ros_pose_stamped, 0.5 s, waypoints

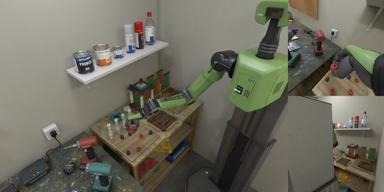R 543 -364 255, 29 12 -95, 57 -82 7, 19, tips 15 31 124, 24 65 126, 6 63 124, -10 38 58. Base. Camera 829 359 1067, -38 -72 -58, -86 50 -5
pose: {position: {x: 0.5433, y: -0.3644, z: 0.2550}, orientation: {x: -0.941, y: -0.298, z: -0.160, w: 0.014}}
gripper: {position: 0.0186}
thumb: {thumb_x: 0.0147, thumb_y: 0.0306, thumb_z: 0.1240}
index: {index_x: 0.0240, index_y: 0.0651, index_z: 0.1259}
middle: {middle_x: 0.0061, middle_y: 0.0633, middle_z: 0.1244}
ring: {ring_x: -0.0102, ring_y: 0.0379, ring_z: 0.0585}
base: {forward: 0.0000, left: 0.0000, turn_left: 0.000}

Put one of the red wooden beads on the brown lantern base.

pose: {position: {x: 0.5421, y: -0.3650, z: 0.2553}, orientation: {x: -0.941, y: -0.298, z: -0.160, w: 0.015}}
gripper: {position: 0.0039}
thumb: {thumb_x: 0.0169, thumb_y: 0.0441, thumb_z: 0.1202}
index: {index_x: 0.0232, index_y: 0.0574, index_z: 0.1236}
middle: {middle_x: 0.0056, middle_y: 0.0594, middle_z: 0.1233}
ring: {ring_x: -0.0102, ring_y: 0.0381, ring_z: 0.0583}
base: {forward: 0.0000, left: 0.0000, turn_left: -0.301}
